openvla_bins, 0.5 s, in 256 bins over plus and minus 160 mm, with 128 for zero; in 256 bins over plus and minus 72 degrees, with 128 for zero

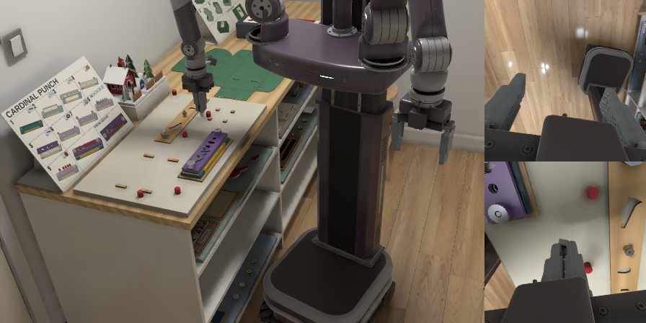R -139 -185 1942, 7 81 58, -92 -17 35, 6. L 385 -25 1241, 8 82 56, -80 -29 53, 94. Base. Camera 1048, -7 -82 -56

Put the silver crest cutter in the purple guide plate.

144 188 43 128 128 128 1 128 129 127 128 128 128 255 128 128 128
